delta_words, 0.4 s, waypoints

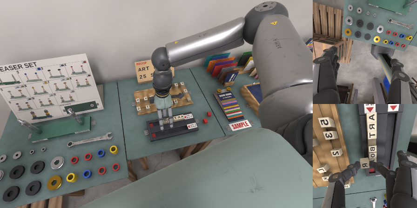R 30 620 361, 3 100 -7, 23 -8 -97, 17, tips 0 -18 144, 23 82 143, 0 17 146, -23 87 142. L -523 333 25, 0 100 0, 92 0 39, 126, tips 0 76 145, 23 -74 147, 0 -74 147, -23 -74 147. Base. Head -23 56. Camera 1509, 0 83 56, 100 0 0

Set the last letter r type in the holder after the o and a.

R left 21 down 1 near 33 tipaway 0 close 14t500509497i500498501m500488495r500503498 L right 0 tipaway 0 B500500500 E501500
